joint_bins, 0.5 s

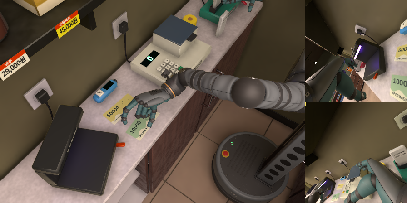R joints 46 85 -36 129 -75 18 -107, 423 -116 234, 11 98 -16, 99 -11 -1, 96, tips 15 -12 123, 21 106 124, 4 106 125, -13 107 122, -28 104 102. L joints -36 134 9 104 -134 83 -83, 452 510 126, -8 70 -71, -62 -59 -51, 80, tips 15 1 124, 24 -94 126, 6 -94 125, -10 -40 66, -21 -40 59. Torso joints 662. Camera 157 831 909, 32 -44 -84, -81 -59 0

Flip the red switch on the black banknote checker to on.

done
